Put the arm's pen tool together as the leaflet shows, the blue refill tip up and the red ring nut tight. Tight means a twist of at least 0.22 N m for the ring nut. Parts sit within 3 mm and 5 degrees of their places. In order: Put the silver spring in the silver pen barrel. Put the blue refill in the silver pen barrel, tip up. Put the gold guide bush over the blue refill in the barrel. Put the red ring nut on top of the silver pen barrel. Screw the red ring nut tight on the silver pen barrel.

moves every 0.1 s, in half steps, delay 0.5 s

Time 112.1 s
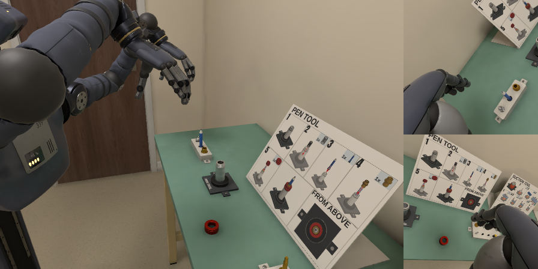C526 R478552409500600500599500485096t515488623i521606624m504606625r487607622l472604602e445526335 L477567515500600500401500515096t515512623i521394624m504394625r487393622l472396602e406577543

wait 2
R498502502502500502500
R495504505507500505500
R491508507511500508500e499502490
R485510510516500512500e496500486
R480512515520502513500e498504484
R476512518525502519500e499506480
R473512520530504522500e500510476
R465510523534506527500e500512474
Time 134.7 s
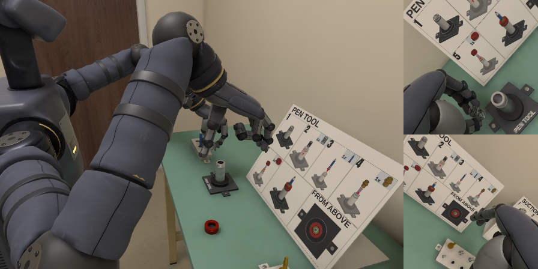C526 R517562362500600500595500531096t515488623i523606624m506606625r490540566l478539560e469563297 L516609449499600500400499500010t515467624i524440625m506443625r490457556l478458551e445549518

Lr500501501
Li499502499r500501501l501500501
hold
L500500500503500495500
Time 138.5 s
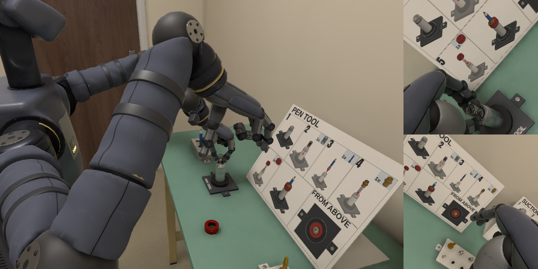C526 R517562362500600500595500531096t515488623i523606624m506606625r490540566l478539560e468563297 L518616447500600500400500500010t515466624i524439625m506444624r489457556l478458551e449553514

hold
hold
L498500500t501496499i500503499
Lt500501500i500501500m500500499
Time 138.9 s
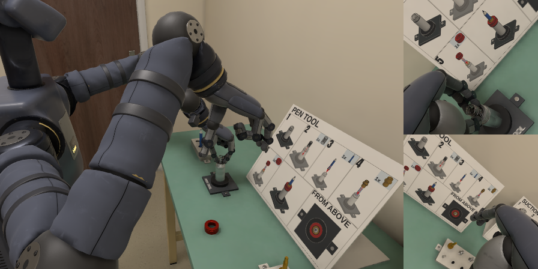C526 R517561362500600500595500531096t515488623i523606624m506606625r490540566l478539560e468563297 L518617447500600500400500500010t515466624i524439625m506444624r489457556l478458551e450554514

L500498500t500502500i500499500m500499500
L500494502t500503500i500497500m500497500
L500484502t500503500i500496500m500496500e496486501
L499472506t500507500i500492500m500490500r500501502l500501501e491480505
L492462526t500509500i500491500m500488501r500502504l501502505e479480521
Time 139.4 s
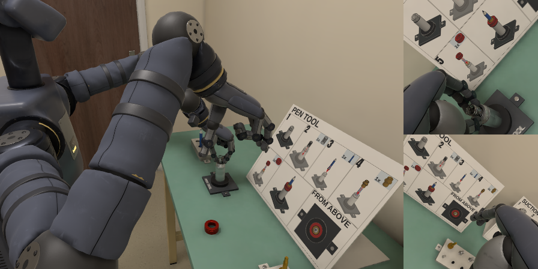C526 R517562362500600500595500531096t515488623i523606624m506606625r490540566l478539560e468563297 L518617447500600500400500500011t515467624i524439626m506443625r489457556l478458551e450554514

L485458551m500490501r500501503l500501503e463480540
L479470574r500501506l501501505e450488556
L473484589m501498500l501501504e441498563
L472492595r500501505e435504564
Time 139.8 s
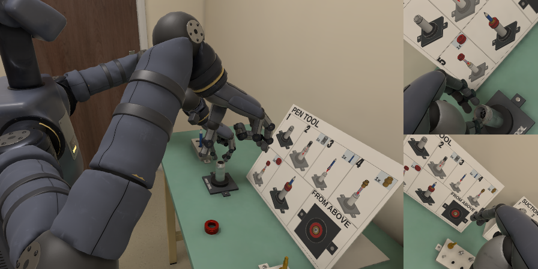C526 R517562362500600500595500531096t515488623i523606624m506606625r490540566l478539560e468563297 L518614448500600500400500500020t515472624i524434626m506438624r489457556l478458551e449551514

L474492597r500500502l500500502e430504561
L474492595r500500502l500500501
L472492595
L472494595
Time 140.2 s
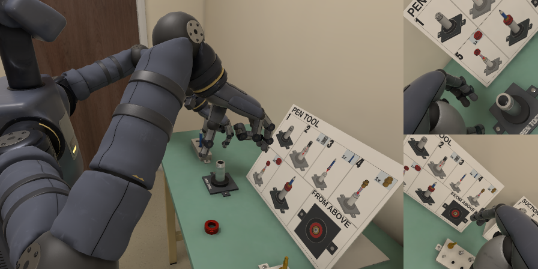C526 R517562362500600500595500531096t515488623i523606624m506606625r490540566l478539560e468563297 L513608462500600500400500500036t515478624i524427626m506428625r490459563l479460557e439549525

L473496593
L476506584e438516532
L480516572e449516524
L487524546e466512515
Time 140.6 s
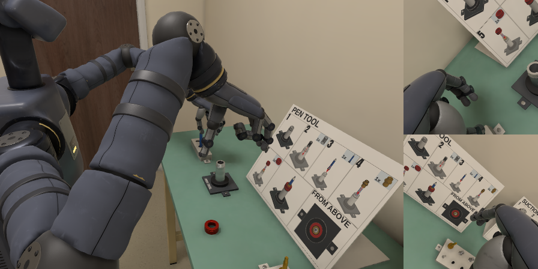C526 R517562362500600500595500531096t515488623i523606624m506606625r490540566l478539560e468563297 L507606486500600500400500500036t515479624i524427626m507428625r490460566l478461559e423551538

L493526521
L499516506
hold
hold
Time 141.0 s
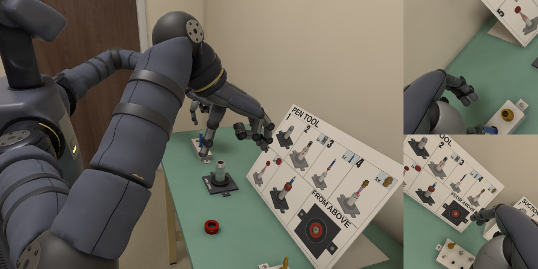C526 R517561362500600500595500531096t515488623i523606624m506606625r490540566l478539560e468563297 L502608503500600500400500500036t515479624i524427626m507428625r490460566l478461559e410555545

hold
L500508500t500496500i499505500m500504500
L500518498t500495500i499506500m500505500
L500532498i500506500m500505500
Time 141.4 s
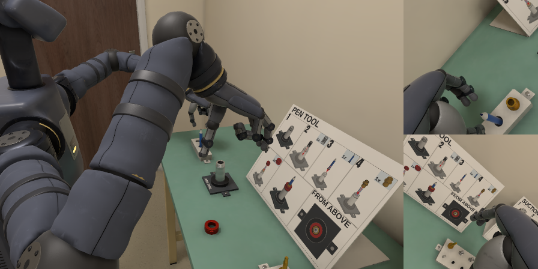C526 R517562362500600500595500531096t515488623i523606624m506606625r490540566l478539560e468563297 L501611504500600500400500500036t515479624i524427626m507428625r490460566l478461559e408556546

L500544498t500496500i500506500m500505500
L498550500t500496500i500506500m500505500
L498548500t500496500i500506500m500505500
L500536500t500496500i500506500m500505500
L500524500t500496500i500506500m500505500
